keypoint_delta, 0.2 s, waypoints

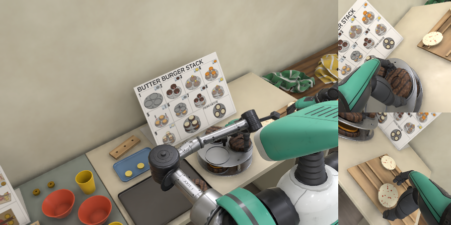R 450 992 1050, 0 100 0, -79 0 62, 80, tips 15 -1 124, 23 94 126, 6 94 126, -10 40 66, -21 39 59. L 176 956 929, 0 100 0, 29 0 -96, 78, tips 15 0 125, 24 -93 126, 7 -93 125, -10 -43 56, -22 -42 51. Base. Camera 1038, -7 64 76, 99 11 0

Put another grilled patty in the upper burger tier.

R499499499497501503505501498t500500500i500500500m500500500r500500499l500500500 L499500500503500496499499504t500501500i500499500m500498500r500501500l500500500 B500501500
